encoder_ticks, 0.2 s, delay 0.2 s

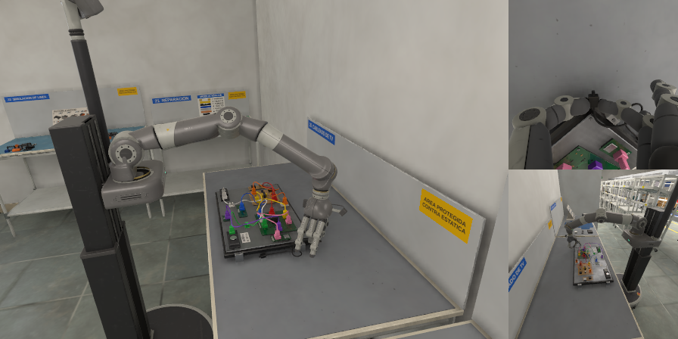R joints -3 77 -43 57 17 75 83, 710 -231 38, -13 -11 -99, -72 -67 17, 11, tips 0 -17 157, 30 100 175, 0 17 159, -30 95 176. Torso joints 882. Base. Camera 302 -1188 739, 18 92 -36, 98 -21 -6
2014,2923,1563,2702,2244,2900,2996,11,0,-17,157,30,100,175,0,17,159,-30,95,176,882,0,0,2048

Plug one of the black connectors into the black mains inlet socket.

2029,2934,1569,2675,2234,2929,2987,0,0,-13,155,30,99,175,0,9,156,-30,95,176,882,0,0,2048
